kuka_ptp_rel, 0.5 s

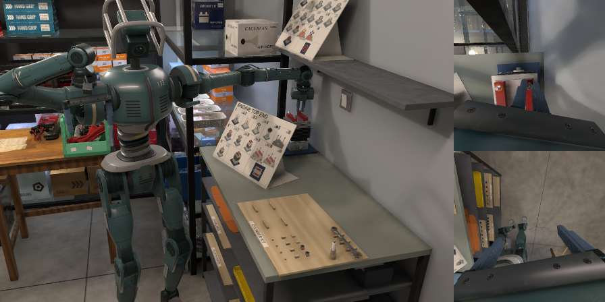R joints 135 63 -102 108 -60 111 -131, 360 -298 418, 0 0 -100, 0 -100 0, 110. L joints 79 94 -80 30 76 -87 80, 118 851 205, -21 16 -96, 59 81 0, 13. Torso joints 485. Base. Camera 1558 -643 842, -75 53 -40, 58 82 1

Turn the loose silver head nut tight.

R: PTP_REL {A1 -0.24, A2 0.16, A3 -0.13, A4 0.38, A5 -0.21, A6 -0.35, A7 0.08}
L: PTP_REL {A1 4.80, A2 9.16, A3 -7.09, A4 14.72, A5 4.42, A6 7.12, A7 -22.87}
L: GRIP(9.2)
SET_torso({t1 2.9})
